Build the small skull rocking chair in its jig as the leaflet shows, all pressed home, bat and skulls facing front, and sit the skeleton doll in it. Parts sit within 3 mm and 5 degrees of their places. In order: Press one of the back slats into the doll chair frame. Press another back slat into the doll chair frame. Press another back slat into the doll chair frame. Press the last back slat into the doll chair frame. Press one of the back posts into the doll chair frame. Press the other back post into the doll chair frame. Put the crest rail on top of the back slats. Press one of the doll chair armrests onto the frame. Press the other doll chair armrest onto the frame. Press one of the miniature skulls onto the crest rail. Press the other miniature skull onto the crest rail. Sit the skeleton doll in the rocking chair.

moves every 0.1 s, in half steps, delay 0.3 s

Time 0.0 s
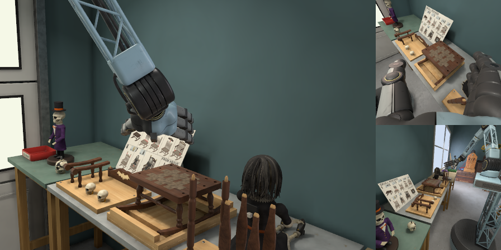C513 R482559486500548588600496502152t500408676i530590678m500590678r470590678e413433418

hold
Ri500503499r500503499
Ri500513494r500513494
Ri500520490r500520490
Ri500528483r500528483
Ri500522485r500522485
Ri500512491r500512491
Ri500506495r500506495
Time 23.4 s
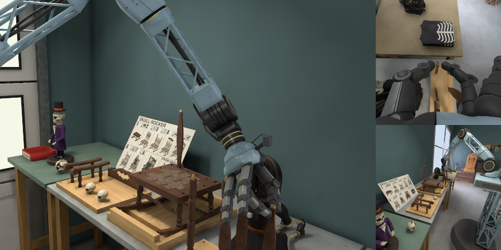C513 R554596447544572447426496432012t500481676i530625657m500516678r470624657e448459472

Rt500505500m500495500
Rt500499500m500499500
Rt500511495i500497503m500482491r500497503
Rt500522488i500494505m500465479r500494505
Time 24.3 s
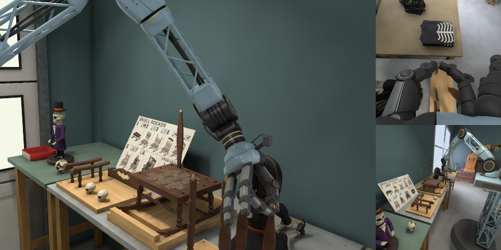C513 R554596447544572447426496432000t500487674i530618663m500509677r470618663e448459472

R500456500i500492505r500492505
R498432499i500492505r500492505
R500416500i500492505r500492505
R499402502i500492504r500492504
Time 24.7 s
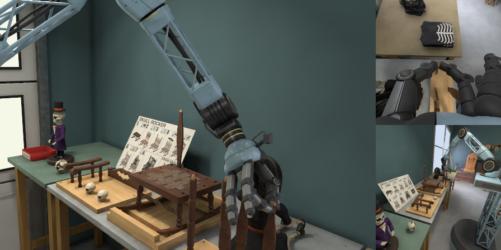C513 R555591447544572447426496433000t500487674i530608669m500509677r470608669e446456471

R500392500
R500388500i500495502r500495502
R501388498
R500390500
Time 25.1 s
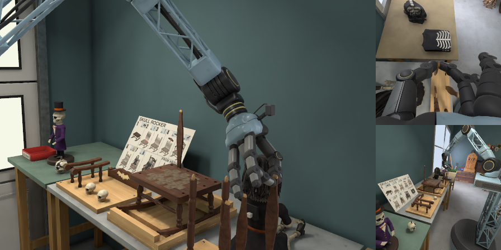C513 R554571447545572447426496432000t500487674i530598675m500509677r470598675e437445467

R500388500
R499388502
R499390504
R492398523
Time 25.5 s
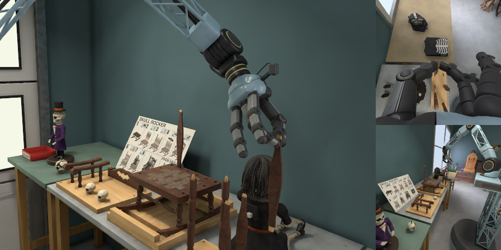C513 R554546447544572447426496432000t500487674i530596676m500509677r470596676e427436463

R481412546
R469442574499502502500
R461470593
R457492602
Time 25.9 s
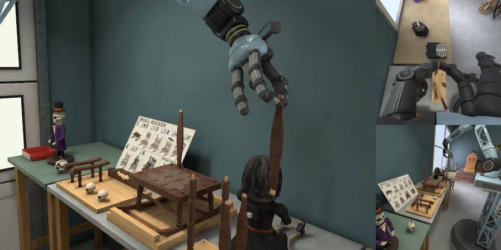C513 R552524452544573447426496432000t500487674i530596676m500509677r470596676e418430462

R454498603
R455500602
R457502602499502502500
R459502603
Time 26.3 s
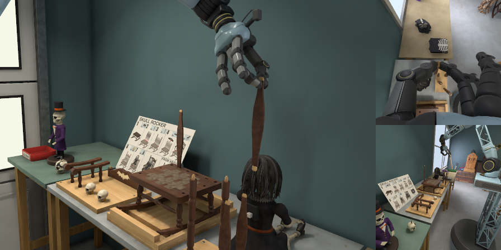C513 R543520473544573447426495433000t500487674i530596676m500509677r470596676e413428469

R456500604
R457500602499502502500
R457500602
R457502602
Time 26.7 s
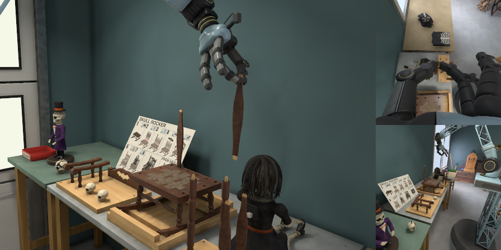C513 R534520496543573446425495434000t500487674i530596676m500509677r470596676e412428477

R455500602499500502500e497510549
R455500602
R457500602
R457500600499502502500
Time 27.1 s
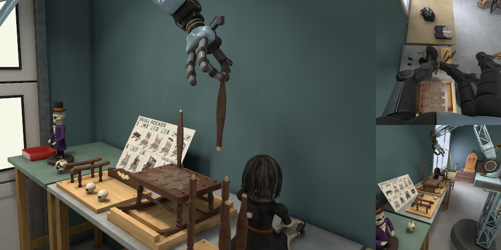C513 R524520518542573446425494434000t500487674i530596676m500509677r470596676e411430486

R457502600
R457510602
R458520598
R465542588
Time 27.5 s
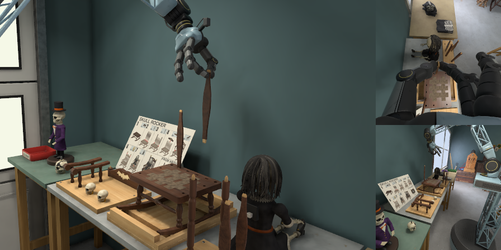C513 R515520540540573445424493435000t500487674i530596676m500509677r470596676e412434497

R473568575
R479588559
R483596545
R489594532
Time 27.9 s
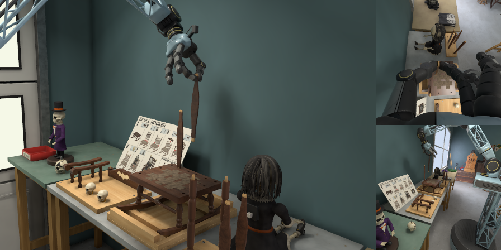C513 R507529560540573445424493435000t500487674i530596676m500509677r470596676e415442509

R494584521
R497564512
R497544503
R498522499
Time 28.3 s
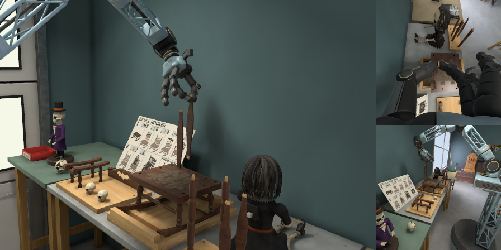C513 R504549568540573445424493435000t500487674i530596676m500509677r470596676e419450517

hold
hold
hold
hold
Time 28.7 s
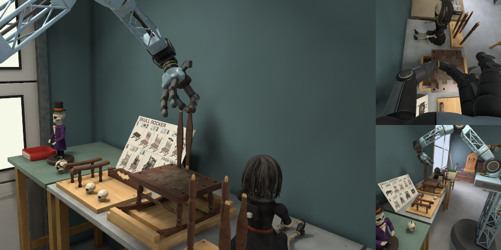C513 R504556568541573445425493435000t500487674i530596676m500509677r470596676e421453519

R502504501
R504508499
R504510499
R502510501
R500508500
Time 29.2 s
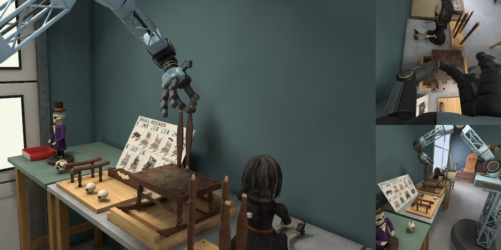C513 R504556568541573445425493435000t500487674i530596676m500509677r470596676e421453519

R500508500
R500508500
R498508499
hold
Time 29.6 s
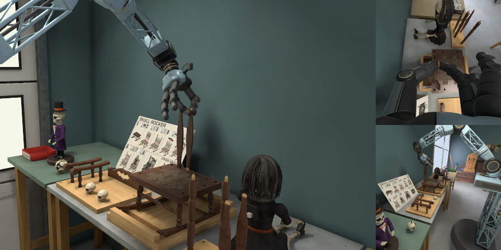C513 R505558568541573445425493435000t500487674i530596676m500509677r470596676e422454519

hold
hold
R502510499
R502522499
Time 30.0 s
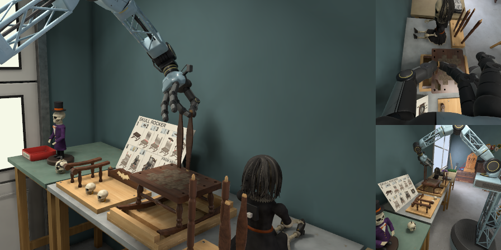C513 R504559568541573445425493435000t500487674i530596676m500509677r470596676e422454519

R503526497
R501524496
R504526495
hold
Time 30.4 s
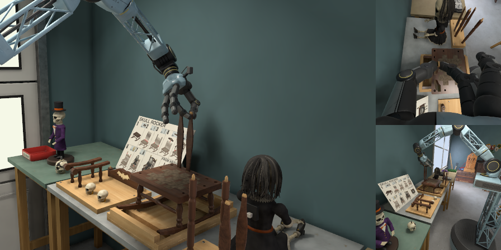C513 R504562568541573445425493435000t500488674i530596676m500509677r470596676e423455520

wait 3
R503514497
R502504501
R502498501
R501494498
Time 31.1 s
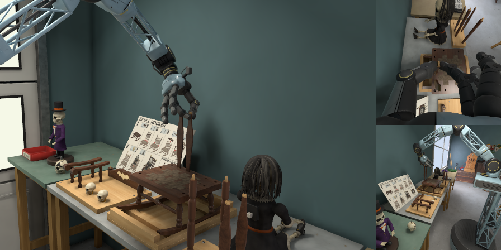C513 R504562568541573445424493435000t500488674i530596676m500509677r470596676e423455520

R501494498
hold
hold
hold
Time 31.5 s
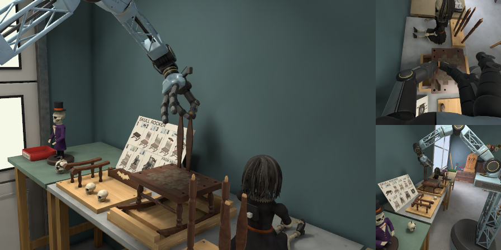C513 R504561568540573445425493435000t500487674i530596676m500509677r470596676e422455520

R500500500t500527485i500499501m500460473r500499501
R500504500t500512494i500499500m500480490r500499500
Rt500499500i500500499m500499500r500500499
R502500499i500501500m500500501r500501500
R503492497i500501500m500500499r500501500
R506478493t500499500m500500499
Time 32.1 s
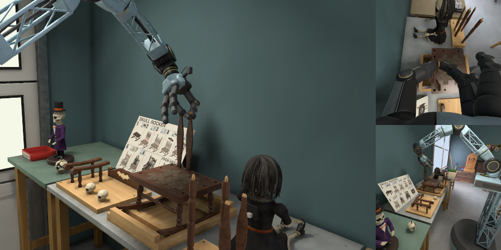C513 R504561568541573445425493435001t500486674i530595676m500510677r470595676e422455520

R509456484t500498500m500500499
R513444470501500502500t500493500i500505497m500505499r500505497
R517462438505500505500t500492501i500516491m500508500r500516491
R520492408507500506500i500517490r500517490
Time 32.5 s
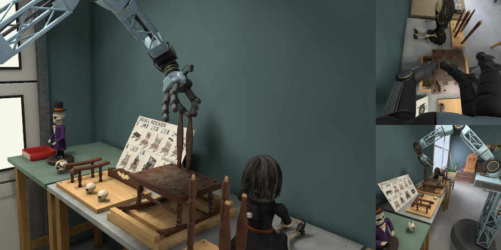C513 R506556567541573445425493435004t500485674i530596676m500512677r470596676e422453518

R520508393507500506500i500516490m500505501r500516490
R517510395509500507500i500513490r500513490
R517512395509500507500i500511492r500511492
R518514393509500507500i500508494r500508494
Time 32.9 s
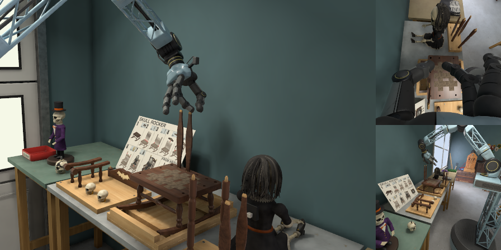C513 R510553549538577448425493434019t500478675i530613666m500520677r470613666e421444505

R517514395509500507500e492472442
R517514395508500508500i500501499r500501499
R519514395508500508500
R520514391509500507500
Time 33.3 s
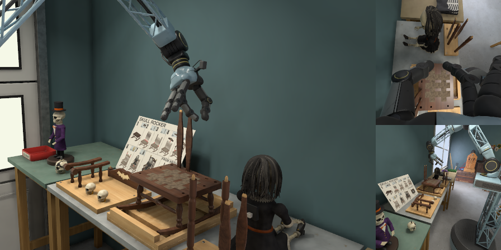C513 R513556526534582453426493434020t500477675i530624657m500521678r470624657e420437490

R520512393507500506500
R517512395507500506500
R519514395509500507500
R518514393509500507500
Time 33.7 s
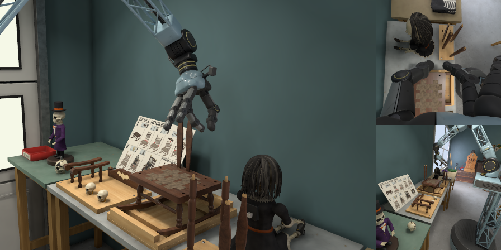C513 R517559503530586458426493433020t500477675i530624657m500521678r470624657e419433477

R518514393509498507500
R519514395509498507500
R518514393507500506500
R518518393507500506500
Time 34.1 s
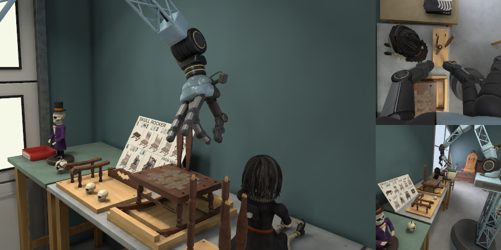C513 R521562480526590464427494432020t500477675i530625657m500521678r470625657e419431465

R517532403507500506500
R518550416507500506500
R516576444
R513594470
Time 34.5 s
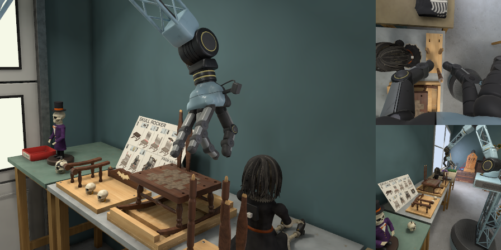C513 R525567458522593469427494431020t500477675i530625657m500521678r470625657e422432453

R507592490500500500500
R505580497
R501560498e531526517
R500542500
